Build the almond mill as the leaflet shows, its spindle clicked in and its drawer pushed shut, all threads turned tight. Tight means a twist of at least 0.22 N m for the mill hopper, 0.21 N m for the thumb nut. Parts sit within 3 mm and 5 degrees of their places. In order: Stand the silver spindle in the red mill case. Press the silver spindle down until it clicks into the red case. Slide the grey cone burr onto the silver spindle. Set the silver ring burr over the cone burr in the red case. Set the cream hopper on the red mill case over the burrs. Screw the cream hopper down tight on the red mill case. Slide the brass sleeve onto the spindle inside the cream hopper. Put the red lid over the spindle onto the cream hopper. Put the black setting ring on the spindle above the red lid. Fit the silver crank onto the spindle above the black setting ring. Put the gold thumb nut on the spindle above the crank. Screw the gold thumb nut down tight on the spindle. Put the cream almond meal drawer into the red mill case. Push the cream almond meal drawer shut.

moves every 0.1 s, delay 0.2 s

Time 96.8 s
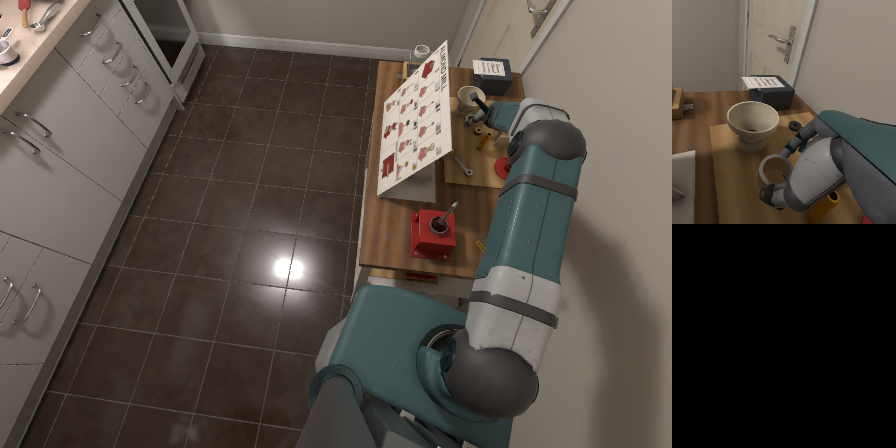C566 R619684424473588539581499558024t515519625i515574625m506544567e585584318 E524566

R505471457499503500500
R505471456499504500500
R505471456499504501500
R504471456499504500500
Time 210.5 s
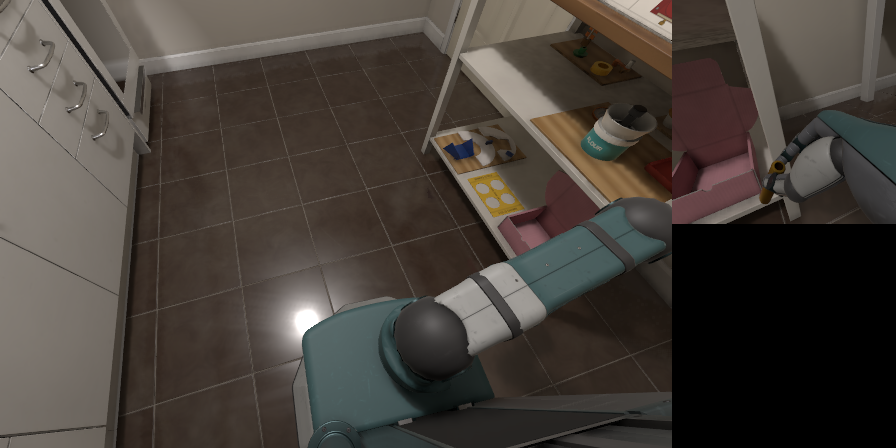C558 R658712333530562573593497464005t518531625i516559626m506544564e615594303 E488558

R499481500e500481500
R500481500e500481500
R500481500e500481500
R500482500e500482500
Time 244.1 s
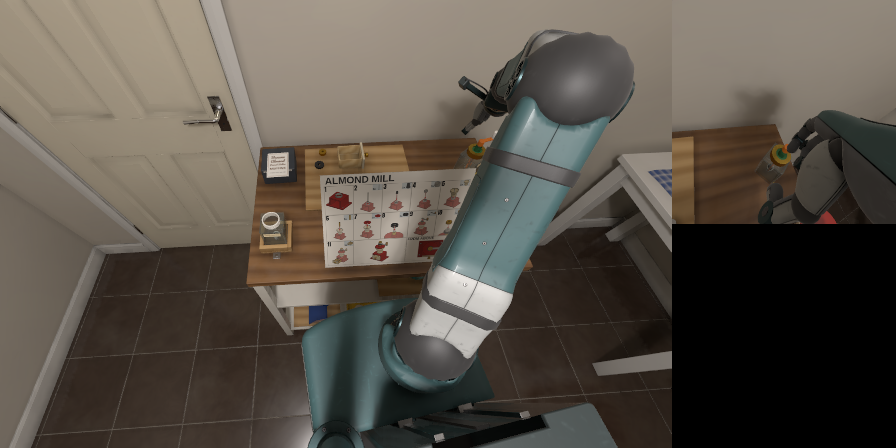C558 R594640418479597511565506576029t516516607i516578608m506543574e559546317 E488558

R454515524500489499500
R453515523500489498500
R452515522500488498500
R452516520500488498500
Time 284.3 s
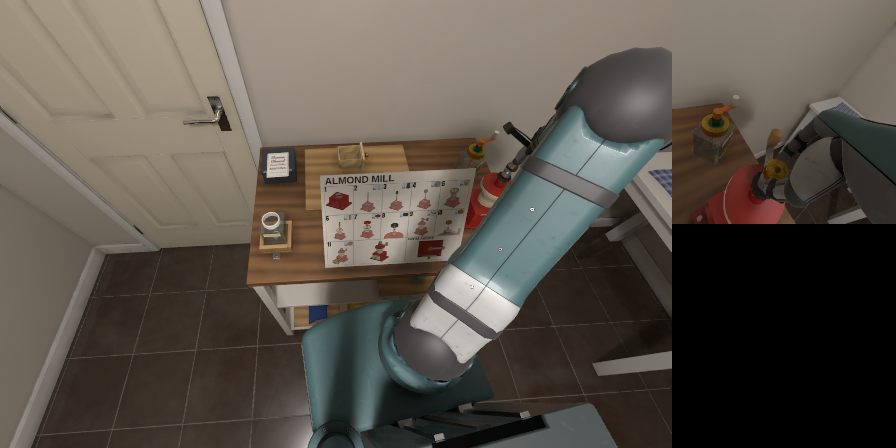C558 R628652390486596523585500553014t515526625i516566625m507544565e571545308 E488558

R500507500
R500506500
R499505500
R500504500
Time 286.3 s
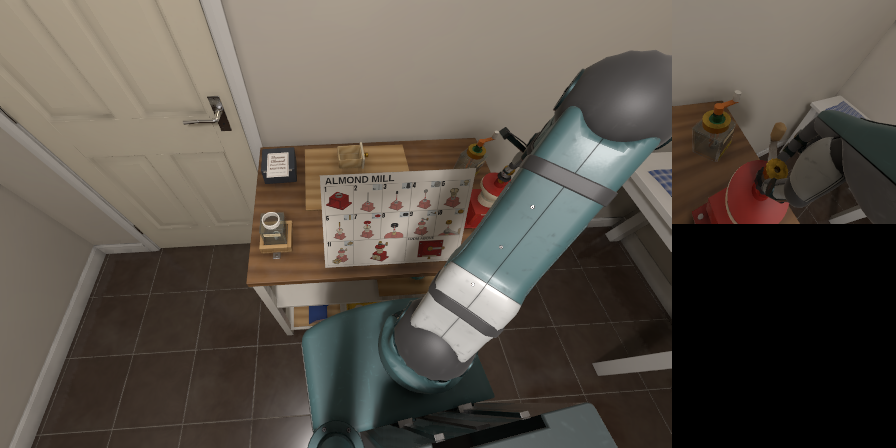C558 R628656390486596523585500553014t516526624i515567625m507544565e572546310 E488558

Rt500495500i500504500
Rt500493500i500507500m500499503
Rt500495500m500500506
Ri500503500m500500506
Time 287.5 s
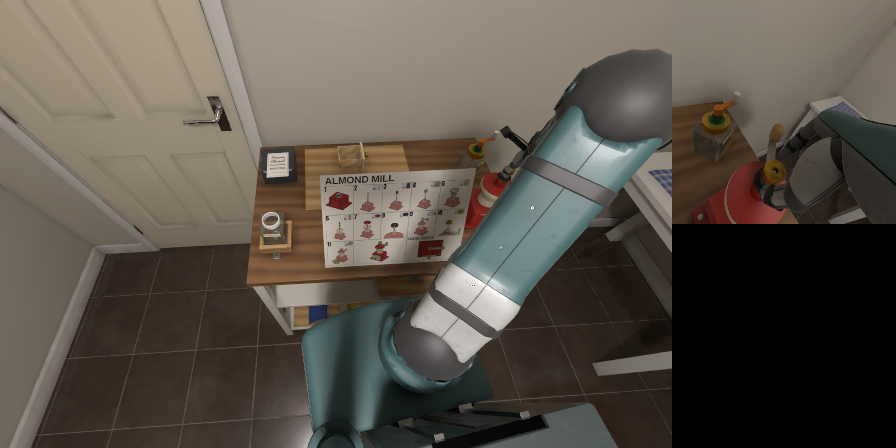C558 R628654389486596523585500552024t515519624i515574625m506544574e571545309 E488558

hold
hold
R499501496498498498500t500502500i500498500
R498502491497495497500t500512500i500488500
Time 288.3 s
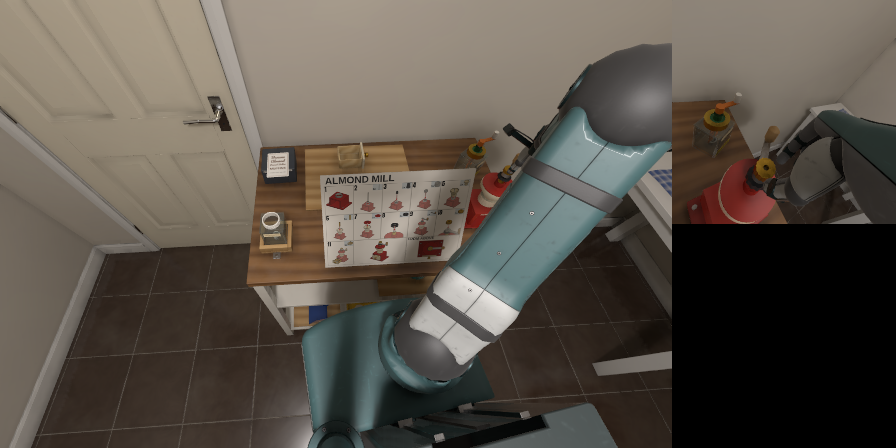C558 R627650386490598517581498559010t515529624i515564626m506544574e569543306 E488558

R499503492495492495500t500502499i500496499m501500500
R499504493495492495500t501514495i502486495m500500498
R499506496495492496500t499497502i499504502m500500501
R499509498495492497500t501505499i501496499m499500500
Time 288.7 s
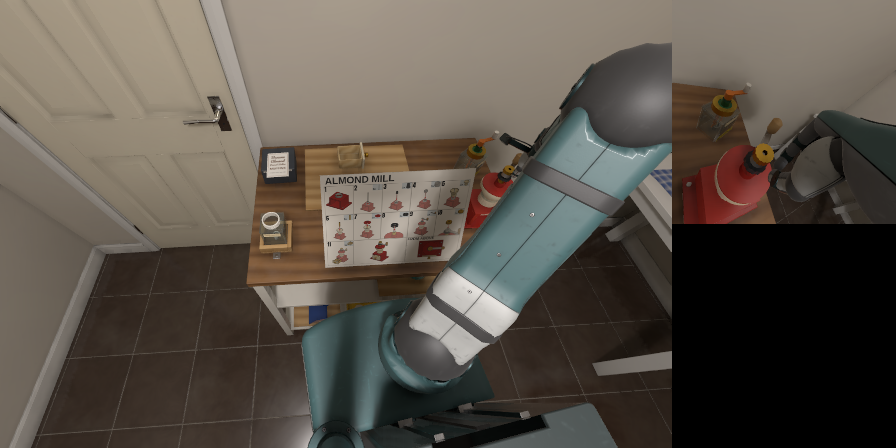C558 R627652382496600507572498570000t516538622i517554623m506544573e569542304 E488558

R499509500496493497500t500495503i499506503m500500502
R499507501497495498500t501506498i501494498m501500500
R499504504499497499500t500497501i499504501m500500501
R498502508500498500500t499497501i499504501
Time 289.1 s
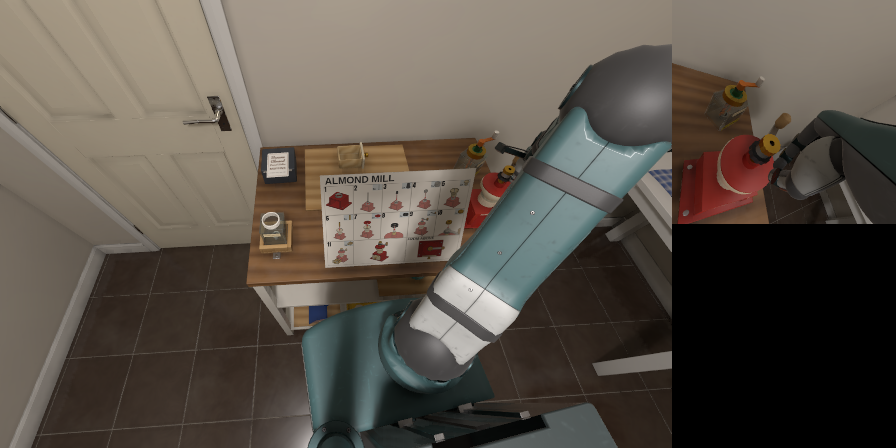C558 R627655381500600500564500577000t516539623i517555624m506544574e570543306 E488558

R491500509500497500500i499505502
R485500509500497500500
R486500514500497500500i499505501
R492501520500497500500t500499500i499506501
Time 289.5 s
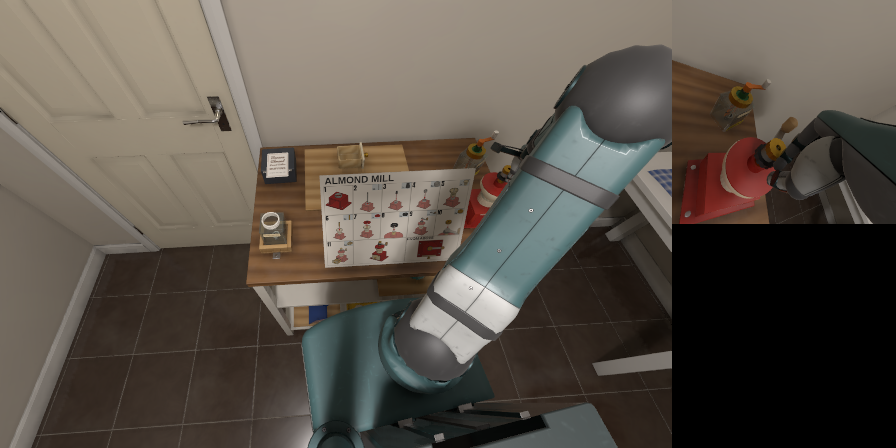C558 R623655384500600500561500579000t515536624i516554624m506544574e568544308 E488558

R501502521500498500500i499508502
R508501520500499500500i498510503
R512501519i498513504
R514501516i498511503
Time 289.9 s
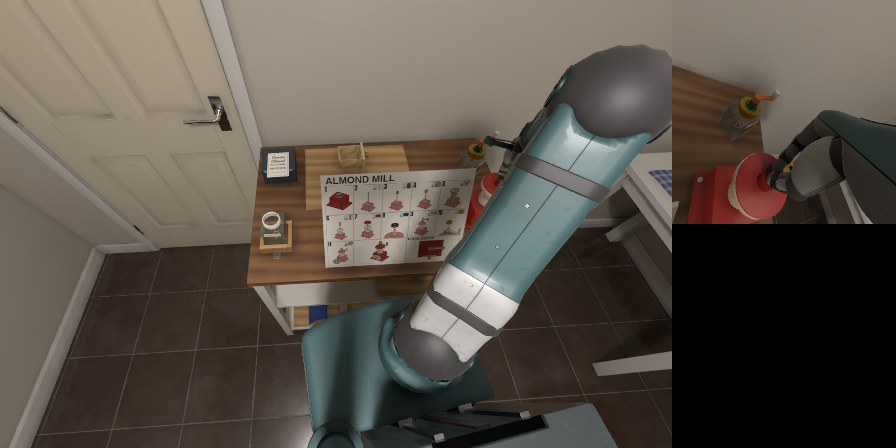C558 R623656392500600500559500581000t515535624i517554624m506544574e570546312 E488558

R516501511500501500500i500501500
R519500504501502500500t497504499i500497499
R520500495501503500500t495505499i501495499
R518500488500503500500t490505499
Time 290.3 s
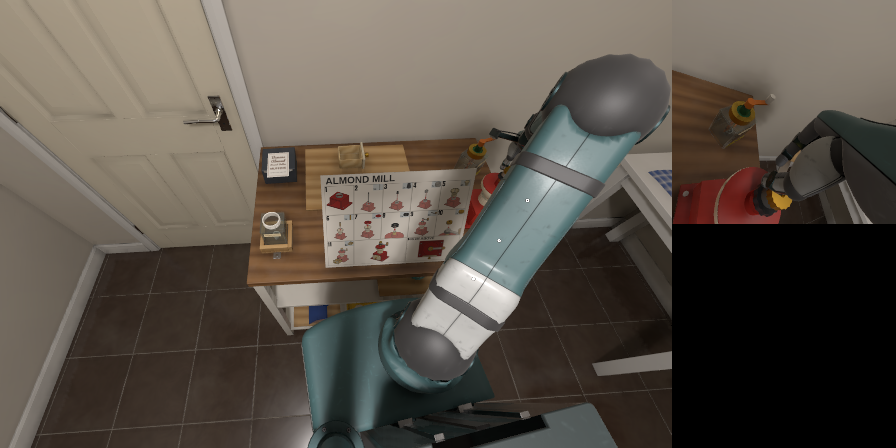C559 R629656396500600500560501580006t523532625i515561626m506544574e574550315 E488558

R511500489500502500500
R502501494t490495501
Rt494496501
Rt496495501
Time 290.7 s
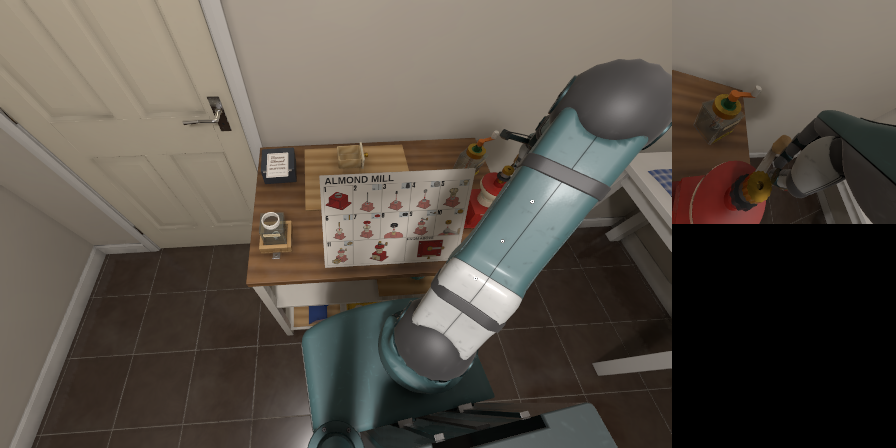C558 R634656394500600500563500578000t514540623i516558626m506544574e575550314 E488558

R500500498t498495501
R498500491500501500500t500495501
R496500484t502496501
R492499482500501500500t503497501
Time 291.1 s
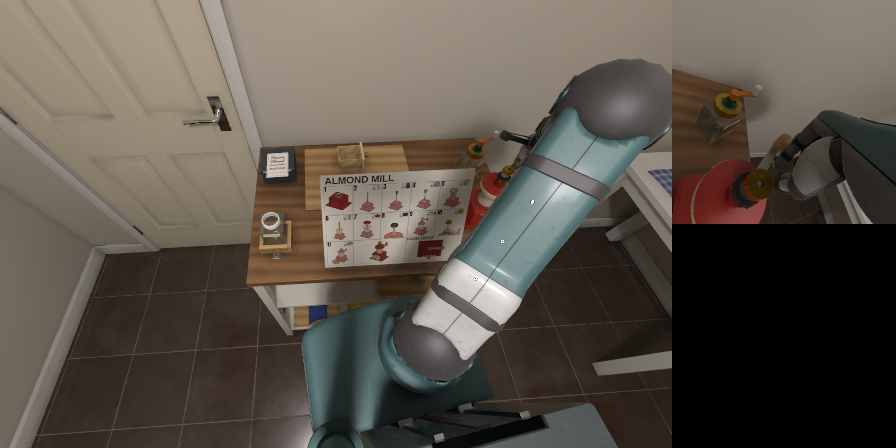C558 R633656393500600500563500578000t510536624i516558626m506544574e574550314 E488558

R489498483t504499501
R486499485t504501500
R484500489500499500500
R482501496500497500500t501502499
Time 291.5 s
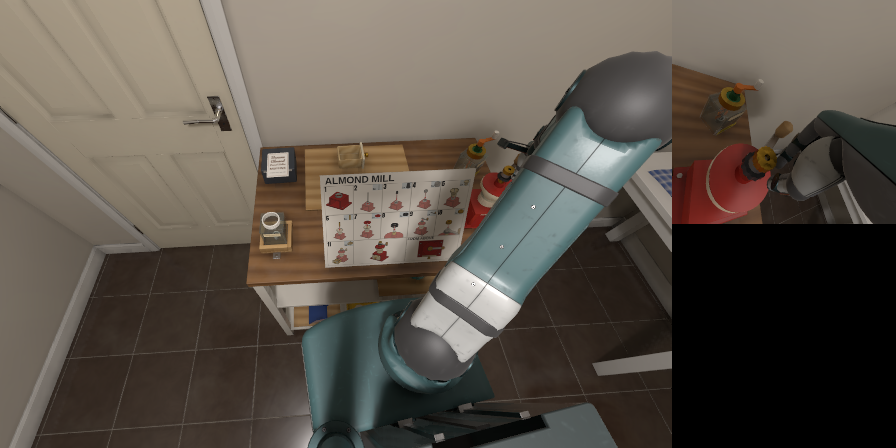C558 R629656385500600500564500577004t514533625i516561626m506544574e571545309 E488558

R481501505499496500500
R483501515499496500500i500497499
R489500522500497500500i500501500
R500501523500498500500i499505501
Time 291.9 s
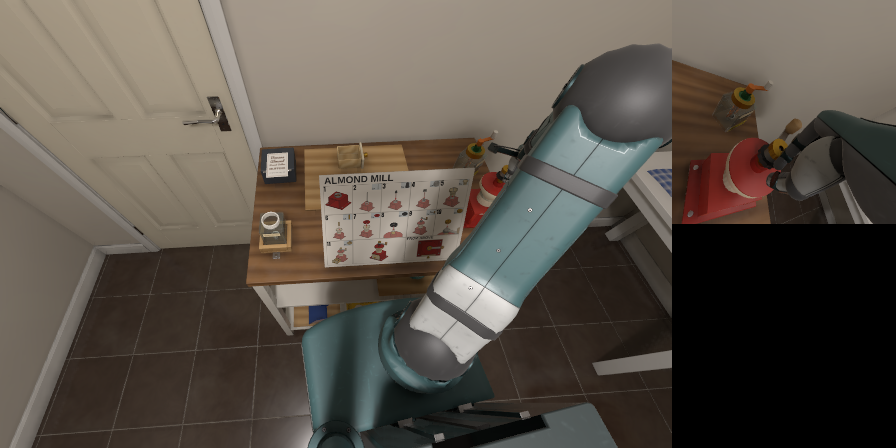C558 R622656385500600500560500580000t515535624i517553624m506544574e569544309 E488558

R508501521i499507501
R512501519i498509502
R514501517i498510503
R517501511500501500500i499504501
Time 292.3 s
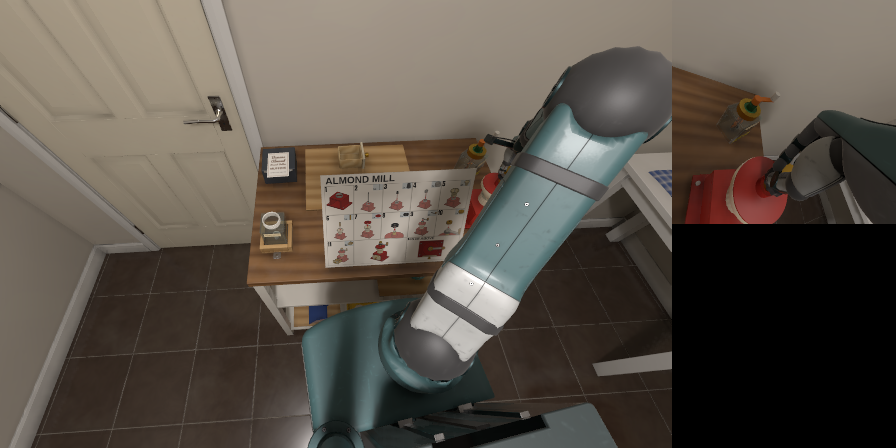C558 R624656393500600500559500581000t515535624i516557624m506544574e571547313 E488558

R520500505500502500500i500500501
R520500496501503500500t494505499i500498500
R518500488501504500500
R510500481500503500500
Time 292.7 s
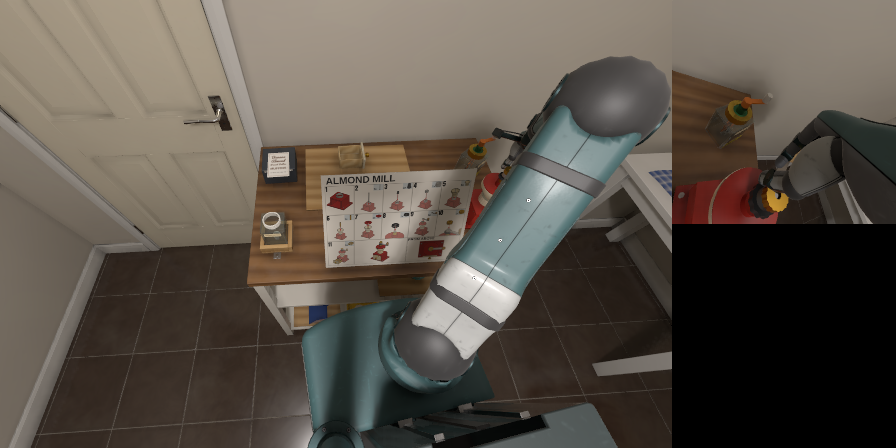C559 R631656395500600500561500579000t526537624i516560626m506544574e574550314 E488558

R499501478t489495501
R490501480t492492502
R488500483t495493502
R487499486t502497501
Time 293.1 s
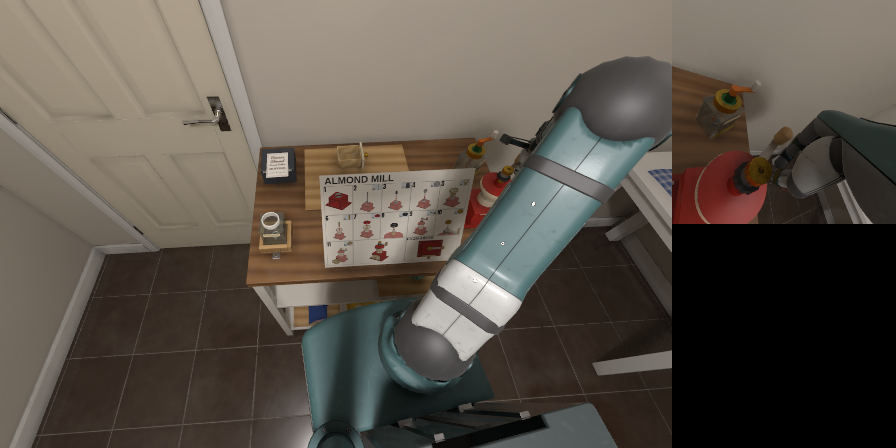C558 R632656388500600500564500577000t511538624i516559626m506544574e573547311 E488558

R486499488t505499500
R490500493
Ri500499499
Rt501500500
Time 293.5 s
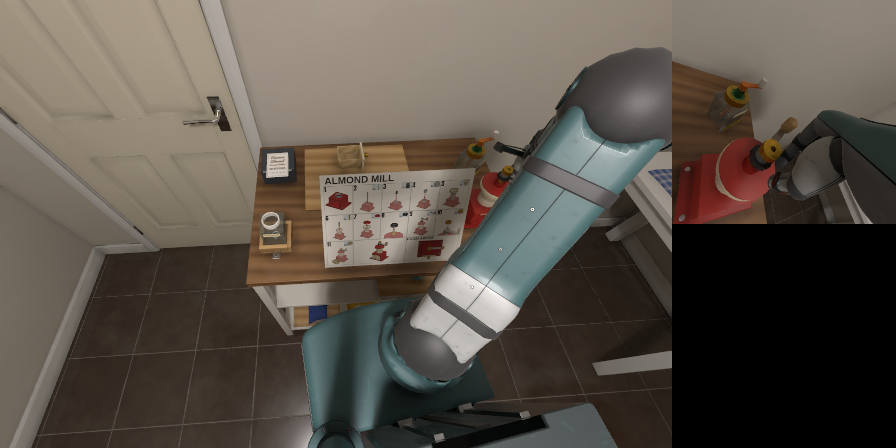C558 R627656383500600500563500577001t513535624i516559626m506544574e570544308 E488558

hold
R497500501500499500500
R491500503500498500500
R485500507500497500500
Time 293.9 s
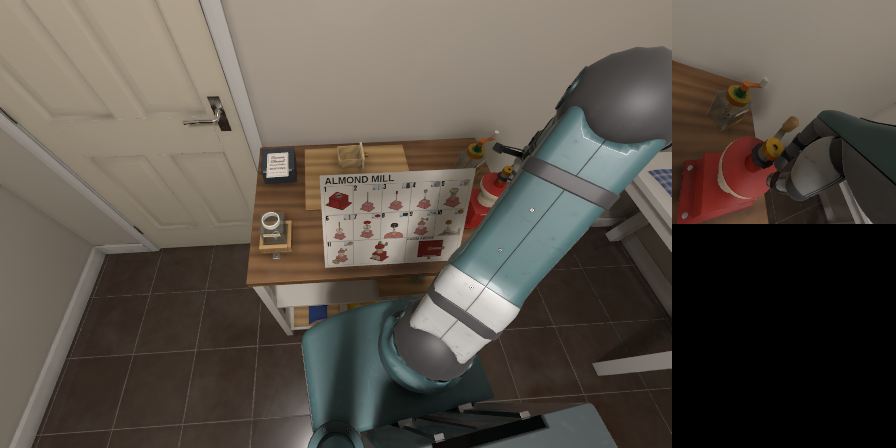C558 R626656383500600500563500577001t515535624i516558625m506544574e570544308 E488558

R486501514500496500500
R492501519500496500500i499504502
R501502521i499506502
R508502520i498508503
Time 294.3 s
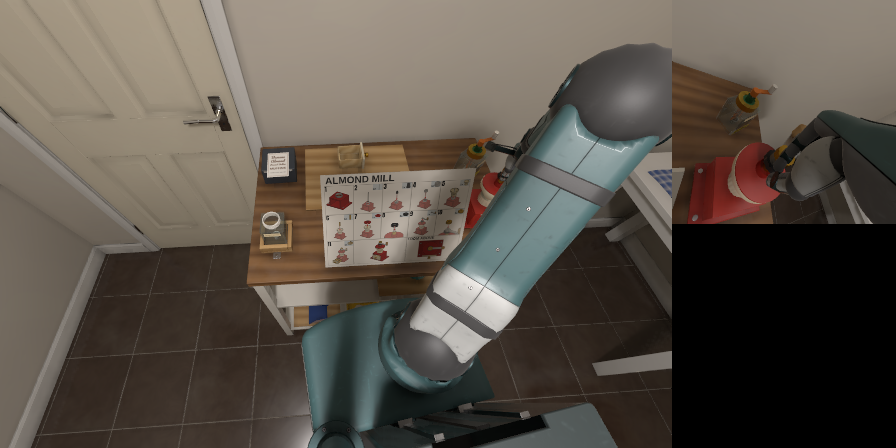C558 R622656387500600500559500581000t515535624i517553624m506544574e569544309 E488558

R512501519i498512503
R515501517i498512503
R517501511500501500500i499504501
R519500505500502500500t497504499i500499500
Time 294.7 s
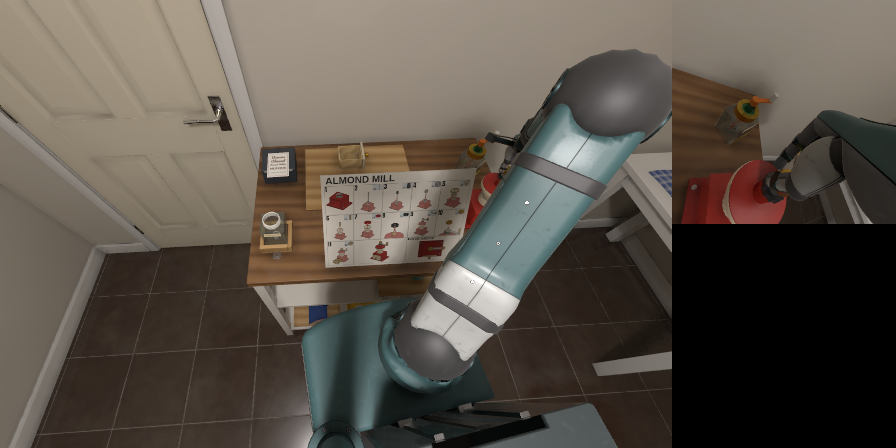C558 R625657395500600500559501581006t517532625i515561626m506544574e571549314 E488558

R520500496501503500500t494506499i501497499
R518501488501503499500i501497499
R511500480500503500500t485502499
R500501477t486495501
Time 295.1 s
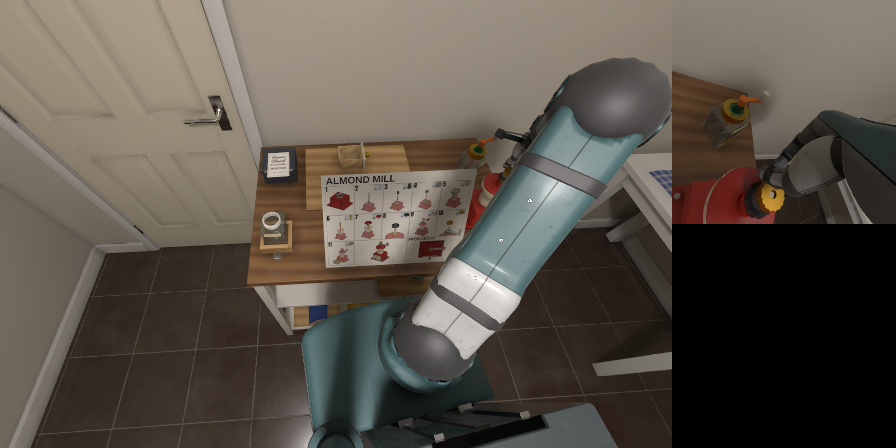C559 R633656394500600500562500578000t524542623i516559626m506544574e574550313 E488558

R491501479t491492502
R488500483500500499500t496494501
R486500485t503497501
R484500489500499500500t505499501
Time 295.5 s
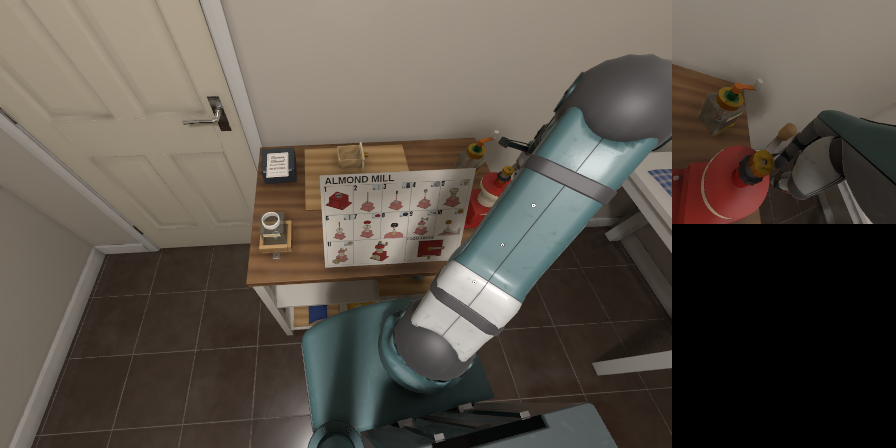C558 R631657387500600500564500577000t510537624i516559626m506544574e573548311 E488558

R482500497500498500500t505500500
R481500505499496500500i500497499
R484500515499496500500
R491501521500497500500
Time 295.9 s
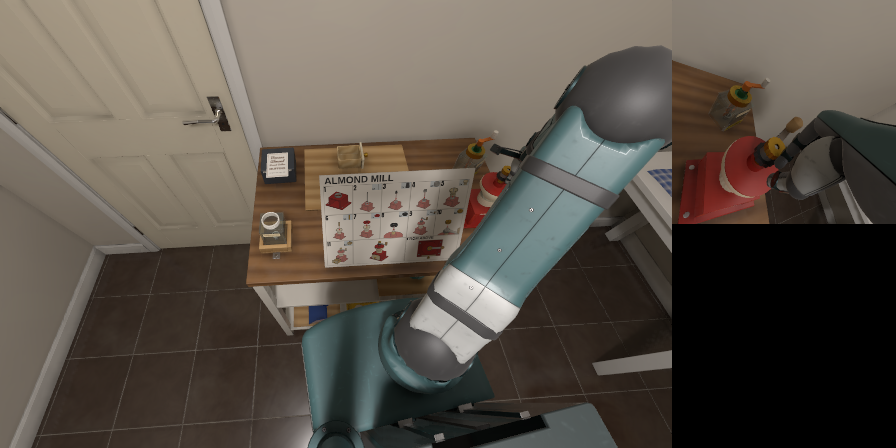C558 R624657383500600501562500578000t514535624i516557625m506544574e569544308 E488558

R501502521500498500500
R508501520i499507502
R512501520i498510503
R515501518i498511503
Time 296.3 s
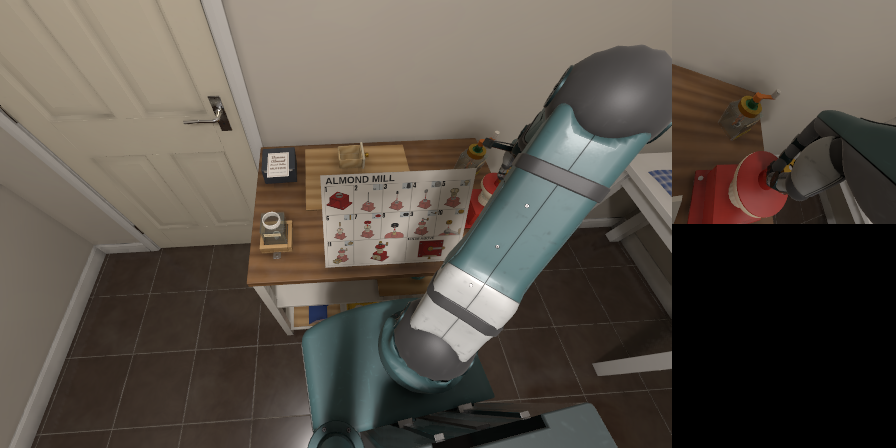C558 R622657390500600500559500581000t515535624i517550623m506544574e569545311 E488558

R517501511500501500500i499505501
R519500504500502500500i500499500
R520500496500503500500t494504499
R518501488501504500500t490505499
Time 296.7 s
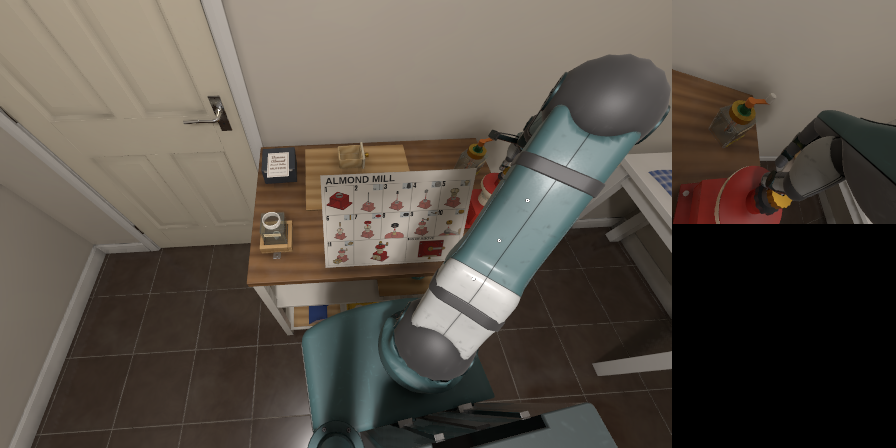C558 R628657396500600500559500580005t522532625i515561626m506544574e573549315 E488558

R511500481t488501501
R500500477500502500500t486495502
R491501479t490491502
R487501483t493491502
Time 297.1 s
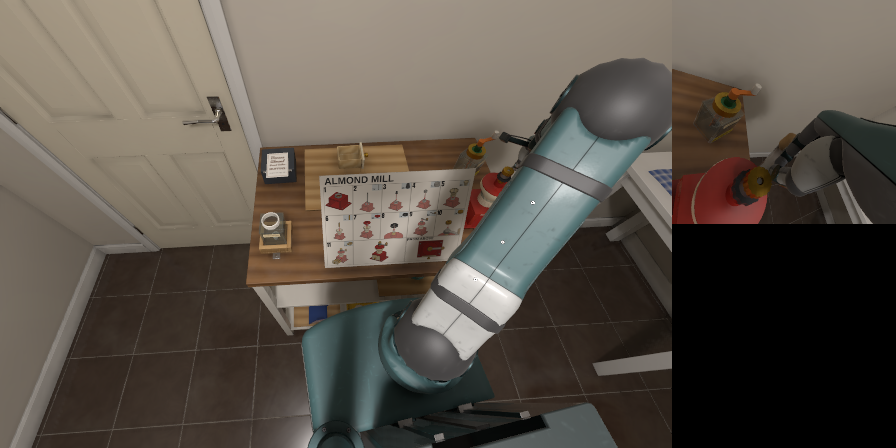C558 R633657391500600500563500577000t517544622i516559626m506544574e574550313 E488558

R486500485499499500500t502497501
R486499488t505499500
R490500494500499500500t506501500
R495500499
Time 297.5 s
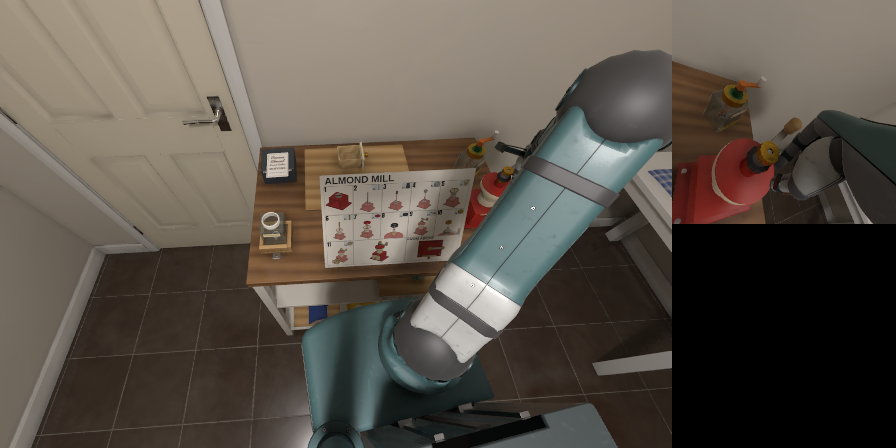C558 R628657384500600500563500577002t510534625i515560626m506544574e571546309 E488558

hold
Ri500498500
R498500501
R492501503500499500500
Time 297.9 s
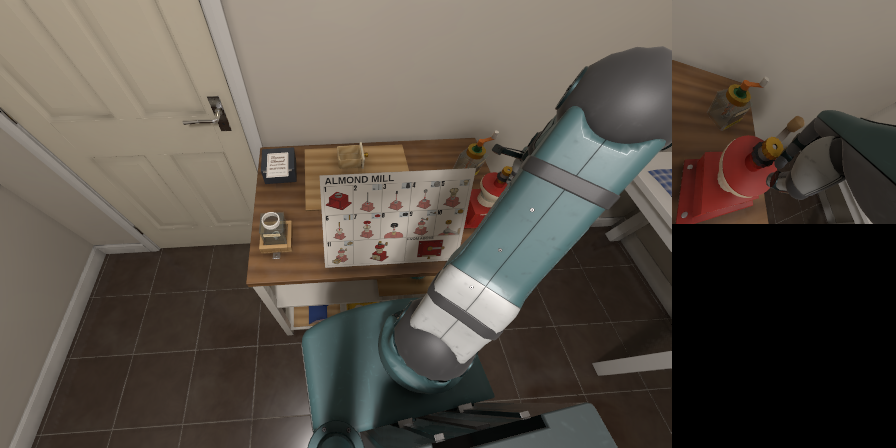C558 R626657383500600500563500578001t515535625i516559626m506544574e570544308 E488558

R487501505500497500500i500499499
R486501510500497500500
R490501515500497500500
R496501517499497500500i499504501
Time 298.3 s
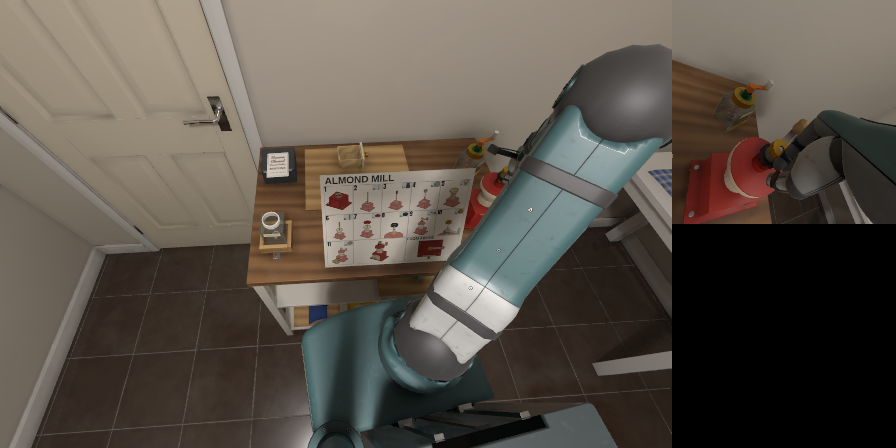C558 R623657384500600500561500579000t515535625i516554624m506544574e569544308 E488558

R501500516i499506502
R502500511i499508502
Ri498510503
Ri498510502
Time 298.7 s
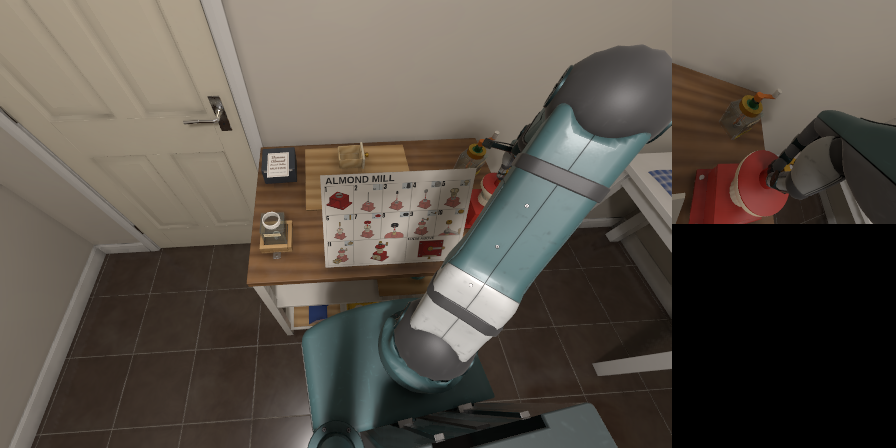C558 R622657390500600500559500581000t515535625i517553624m506544574e569546311 E488558

hold
R502501501500500500500i499508502
hold
hold
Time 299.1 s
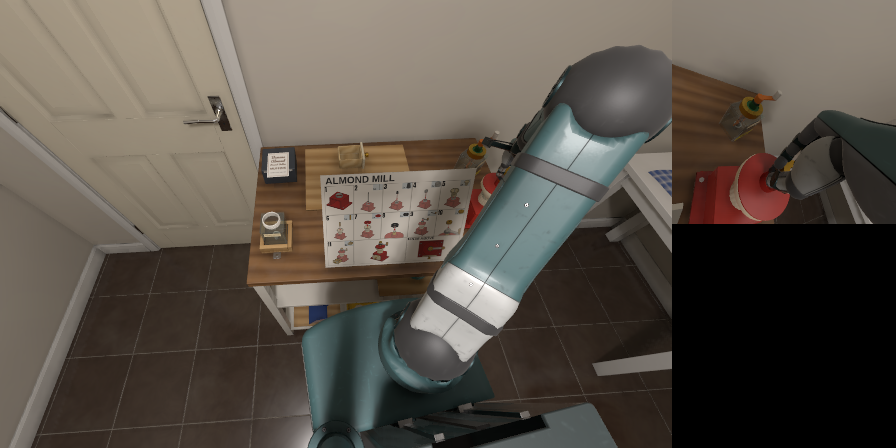C558 R622657390500600500558500581001t515535625i516559625m506544574e569546311 E488558

hold
R506500505
R510501511i499503500
R512501514i499502500
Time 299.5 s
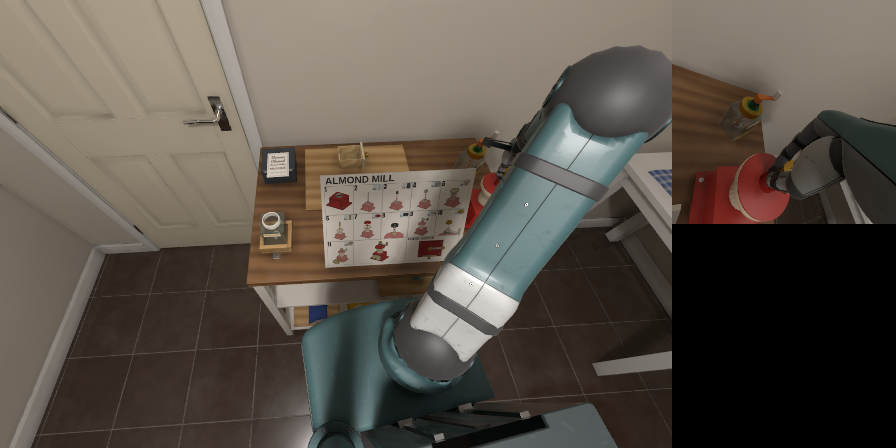C558 R622657391500600500558500581002t515535625i516561626m506544574e570546312 E488558

R512501512i500498499
R513500509501501500500i500496499
R516500505501502500500t497505498
R518500499500503500500t494505498i500498500
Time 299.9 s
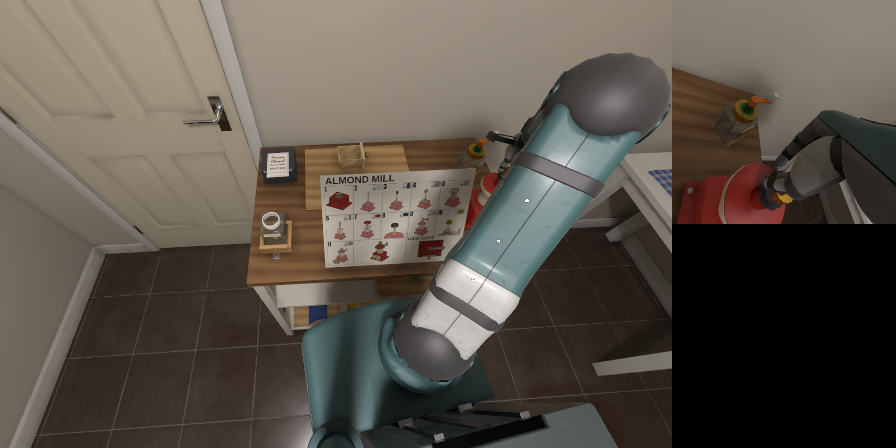C558 R627657396500600500559500581006t519531626i515561626m506544574e573550315 E488558

R517500493t490506498i500499500
R511500493500501499500
Rt489497500
Rt493495501
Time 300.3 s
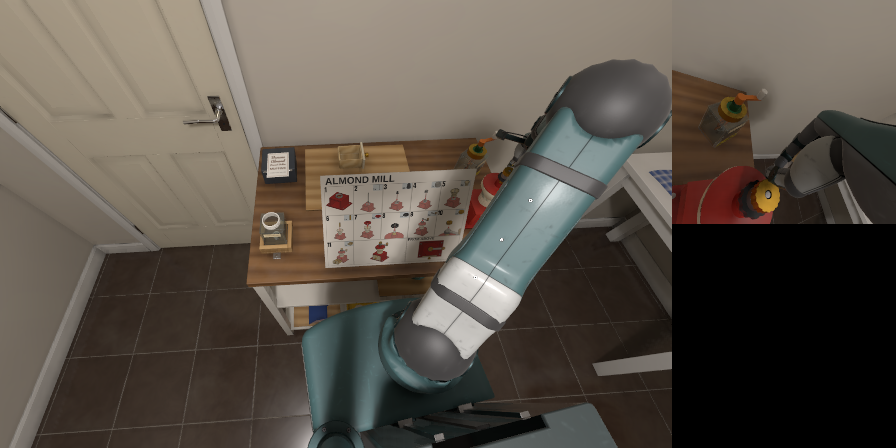C559 R632657395500600500562500579000t518541623i516559626m506544574e574551315 E488558

R499500500500500500500t496494501
R500500498t499494502
R502500492500501500500t501493502
R502500487500502500500t502493502
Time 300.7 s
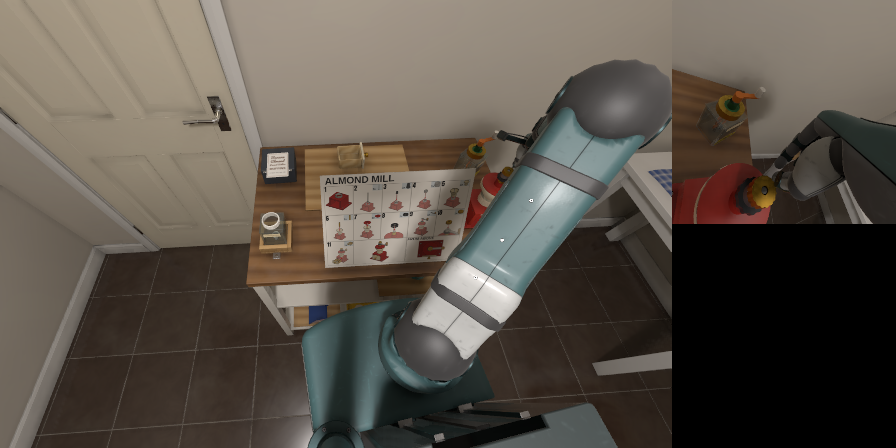C558 R633657395500600500562500579000t510539623i516559626m506544574e575551315 E488558

R499500484500502500500t503492502
R495500484t504493502
R492499486
R491499487t502500500
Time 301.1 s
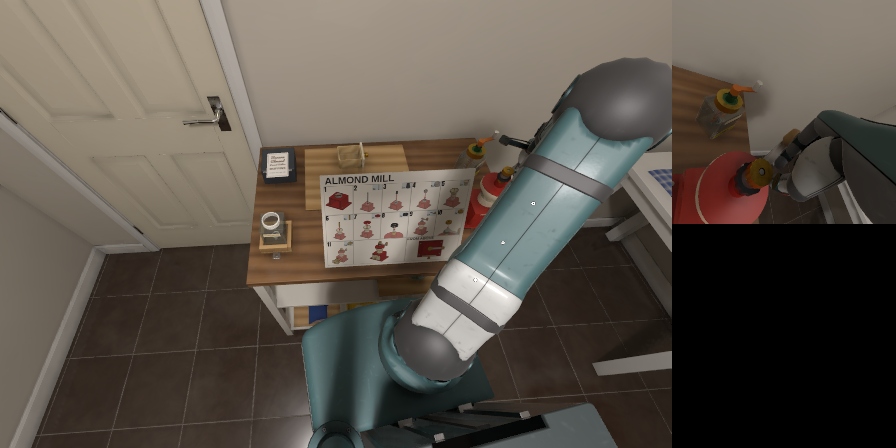C558 R633657390500600500563500577002t512534624i516559626m506544574e574549313 E488558

R490500488t501503500
R489500489t501504499
R492500494
Ri500497499
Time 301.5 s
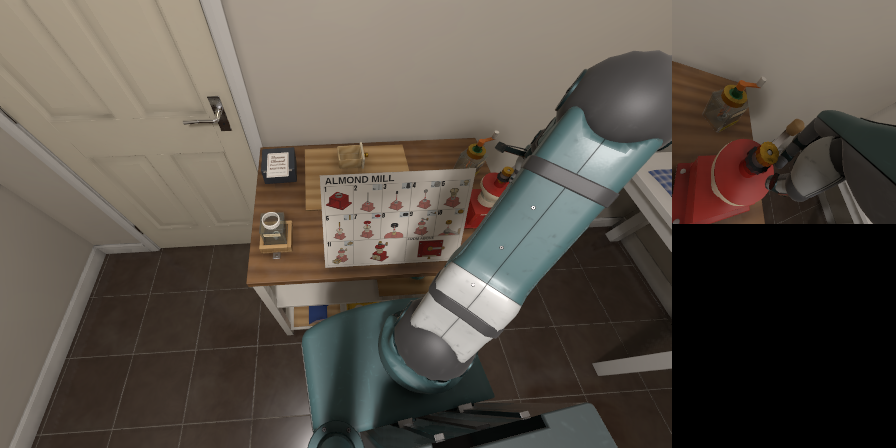C558 R628657383500600500563500577003t515534625i515561626m506544574e571545308 E488558

R499500501
hold
R500499499t500493500i499506500
R502494494500501500500t500486500i499516500
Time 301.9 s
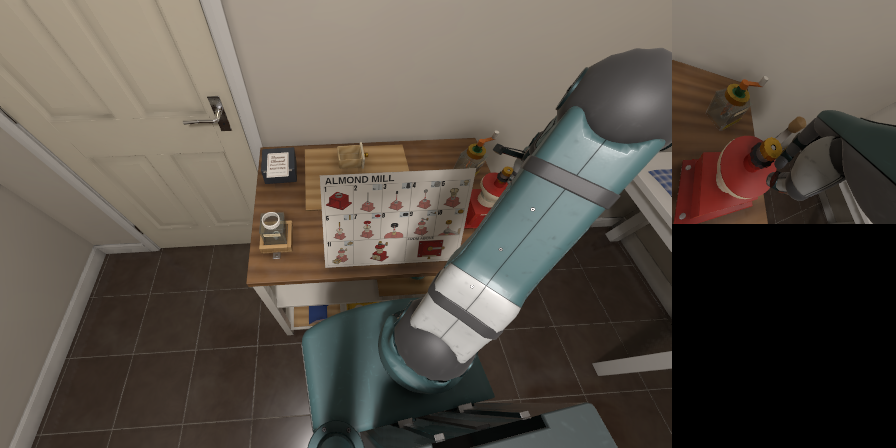C558 R627657383500600500563500577001t515535624i516558625m506544574e571545308 E488558

R503489490i499518499
R502486494497494496500i500511500
R500486501494486492500i500502500
R498491507492482490500
